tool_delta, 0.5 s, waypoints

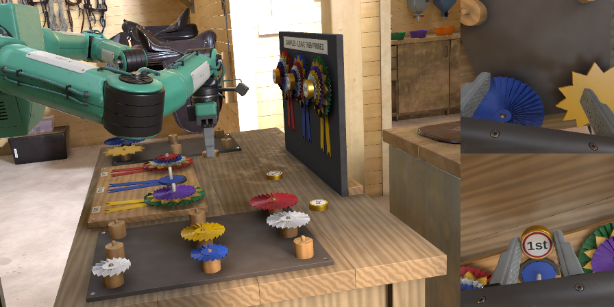R -74 311 1282, 0 100 -1, 3 -1 -100, 39. L -305 317 1676, 1 100 -1, -20 -1 -98, 110. Base. Camera 1281, -2 24 97, 100 8 0

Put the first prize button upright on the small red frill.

R423400499500500486461 L472451521501500488500 B500500500
